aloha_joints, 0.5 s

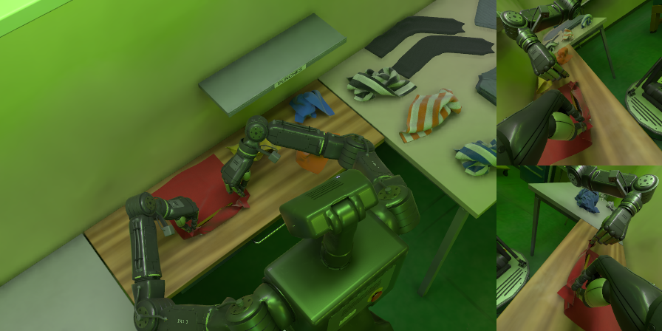R joints 55 27 -54 82 88 -81 -45, 472 -62 870, -15 0 -99, 0 100 0, 0, tips 9 46 122, 20 47 125, 6 44 74, -10 40 66, -21 39 59. L joints 48 30 -40 83 85 -90 -52, 473 127 870, -13 -1 -99, 1 100 -1, 0, tips 15 -41 125, 16 -54 126, 6 -45 63, -10 -43 56, -22 -42 51. Torso joints 415. Base. Camera -325 439 2433, 46 -31 -83, -62 -79 -5
[0.831, 0.516, -0.697, 1.442, 1.476, -1.579, -0.906, 0.00, 0.015, -0.041, 0.125, 0.016, -0.054, 0.126, 0.006, -0.045, 0.063, -0.010, -0.043, 0.056, -0.022, -0.042, 0.051, 0.964, 0.465, -0.950, 1.424, 1.544, -1.415, -0.783, 0.00, 0.009, 0.046, 0.122, 0.020, 0.047, 0.125, 0.006, 0.044, 0.074, -0.010, 0.040, 0.066, -0.021, 0.039, 0.059, 0.415, 0.000, 0.000, 0.000]

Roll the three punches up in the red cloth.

[0.832, 0.516, -0.696, 1.444, 1.477, -1.581, -0.904, 0.00, 0.019, -0.075, 0.107, 0.024, -0.018, 0.107, 0.007, -0.044, 0.063, -0.010, -0.043, 0.056, -0.021, -0.041, 0.051, 0.980, 0.506, -0.999, 1.572, 1.401, -1.314, -0.448, 0.00, 0.012, 0.046, 0.122, 0.021, 0.047, 0.125, 0.006, 0.044, 0.069, -0.010, 0.040, 0.062, -0.021, 0.040, 0.056, 0.414, 0.000, 0.000, 0.000]
